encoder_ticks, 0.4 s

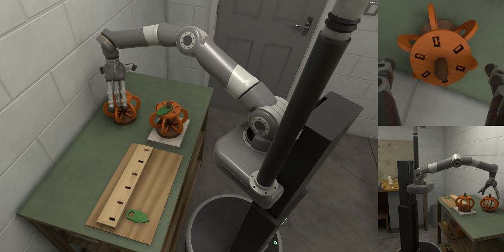R joints -3 65 34 50 -57 87 -145, 763 217 172, -2 1 -100, -85 52 2, 152, tips 0 -90 176, 30 125 157, 0 88 178, -30 125 157. Torso joints 860. Base. Camera -196 623 971, 50 -48 -72, -66 -75 4
2014,2782,2439,2615,1402,3043,403,152,0,-90,176,30,125,157,0,88,178,-30,125,157,860,0,0,2048

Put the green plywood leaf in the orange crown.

2017,2738,2458,2608,1380,3112,378,120,0,-74,176,30,125,157,0,67,178,-30,125,157,859,0,0,2048
